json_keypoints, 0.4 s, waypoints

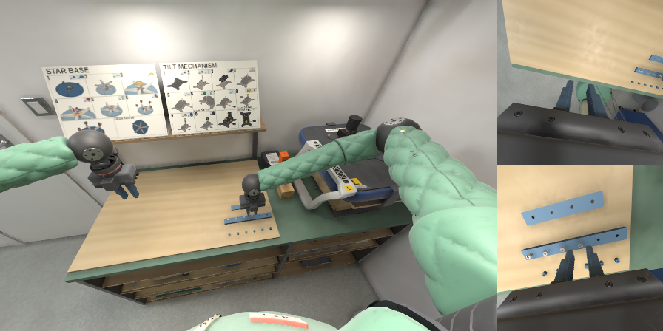R 571 -66 813, 0 0 -100, 6 -100 0, 24. L 535 371 1060, 0 0 -100, 6 -100 0, 26. Base. Head -6 43. Camera 144 -5 1533, 72 -7 -69, -10 -100 0
{"right": {"points": [570.6, -65.8, 933.0, 569.2, -44.2, 813.0, 571.9, -87.6, 813.0]}, "left": {"points": [535.2, 370.5, 1179.5, 536.5, 347.8, 1059.5, 533.6, 393.6, 1059.6]}, "base": [0.0, 0.0, 0.000], "head": [-0.100, 0.749]}

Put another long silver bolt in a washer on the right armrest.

{"right": {"points": [571.6, -67.1, 906.8, 570.1, -45.6, 786.8, 572.8, -89.0, 786.9]}, "left": {"points": [535.4, 371.0, 1179.2, 536.6, 348.2, 1059.2, 533.8, 394.0, 1059.3]}}
